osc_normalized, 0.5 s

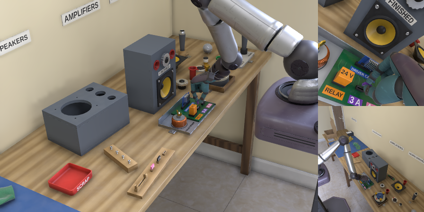R 476 -193 854, 6 0 -100, 99 -10 6, 0, tips 15 40 124, 17 54 125, 6 45 63, -10 43 56, -22 42 51. Base. Camera -136 1123 1691, 45 -73 -51, -86 -50 -3

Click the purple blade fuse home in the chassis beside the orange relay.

[-0.002, 0.004, -0.073, -0.005, -0.030, -0.014, 1.00, 0.000, 0.000, 0.000, 0.000, 0.000, 0.000, 0.000, 0.000, 0.000, 0.000, 0.000, 0.000, 0.000, 0.000, 0.000, 0.000, 0.000, 0.000]
